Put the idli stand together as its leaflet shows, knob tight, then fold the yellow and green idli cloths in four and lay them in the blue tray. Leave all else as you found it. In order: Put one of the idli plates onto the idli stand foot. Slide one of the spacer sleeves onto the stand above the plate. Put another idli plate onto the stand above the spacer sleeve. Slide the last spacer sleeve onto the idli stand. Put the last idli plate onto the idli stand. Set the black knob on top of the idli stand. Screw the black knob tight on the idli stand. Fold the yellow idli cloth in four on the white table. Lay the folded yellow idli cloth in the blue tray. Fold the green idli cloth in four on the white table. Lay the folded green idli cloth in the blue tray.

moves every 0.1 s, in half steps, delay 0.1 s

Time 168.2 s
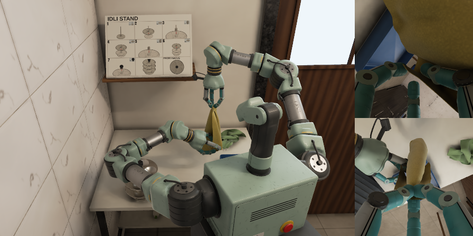C531 R539652533500600501585500553000t500494647i506502646m490506647e603607506 L543701519579557522504459591021t500519646i516491647m484490647e444673459

Lt500496500m504503500
Lt500496500i495503500m504502500
Lt500496500i495503500m505502500
Lt500496500i495503500m505502500
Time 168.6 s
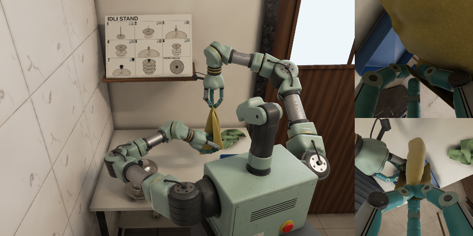C531 R539652533500600501585500553000t500494647i506502646m490506647e603607506 L543701519579557522504459591010t500514646i511494647m489494647e444673459

Lt500496501i495503500m505503500
Lt500496501i495503500m505503500
Lt500495500i495503500m505503500
Lt500493499i494504499m506504499
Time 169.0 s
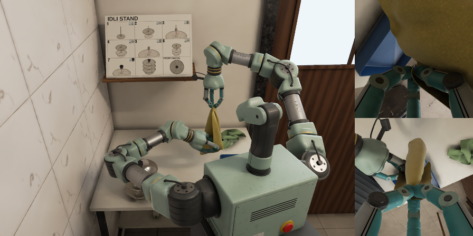C531 R539652533500600501585500553000t500494647i506502646m490506647e603607506 L543701519579557522504459591002t500510648i507496648m493495648e444673459

Lt500496498
Lt500490495i489507493m510506494
Lt500485492i483511488m516510489
Lt500481490i479513484m520512485
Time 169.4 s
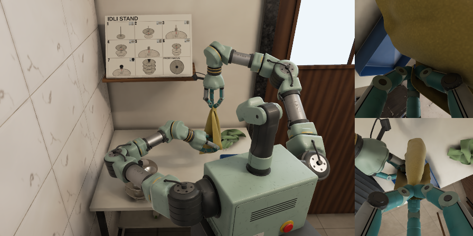C531 R539652533500600501585500553000t500494647i506502646m490506647e603607506 L543701519579557522504459591000t500510648i506496649m495496648e444673459

Li479513485
hold
hold
hold
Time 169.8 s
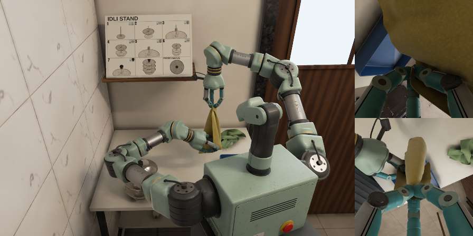C531 R539652533500600501585500553000t500494647i506502646m490506647e603607506 L543701519579557522504459591000t500509648i505496649m495496648e444673459

hold
hold
hold
hold
